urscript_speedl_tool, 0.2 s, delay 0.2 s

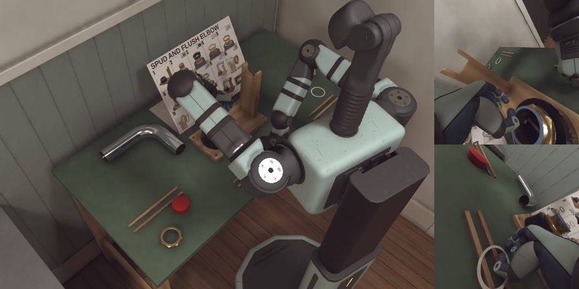R 108 1227 873, 1 100 -1, -94 1 35, 7, tips 15 25 90, 15 54 91, 5 37 63, -8 33 56. L 20 1102 1010, 2 100 -7, -82 -3 -57, 6, tips 15 -26 90, 15 -53 91, 6 -37 62, -8 -34 55. Base. Camera 2013, 0 79 62, 100 0 0

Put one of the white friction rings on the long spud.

speedl(in_tool([-0.001, 0.036, 0.014, 0.00, 0.00, 0.00]), a=5) # right
rq_move(233) # right
set_thumb([0.000, 0.000, 0.000]) # right
set_index([0.000, 0.000, 0.000]) # right
set_middle([0.000, 0.000, 0.000]) # right
set_ring([0.000, 0.000, 0.000]) # right
speedl(in_tool([0.000, 0.000, 0.000, 0.00, 0.00, 0.00]), a=5) # left
rq_move(236) # left
set_thumb([0.000, 0.000, 0.000]) # left
set_index([0.000, 0.000, 0.000]) # left
set_middle([0.000, 0.000, 0.000]) # left
set_ring([0.000, 0.000, 0.000]) # left
set_base([0.000, 0.000, 0.00])
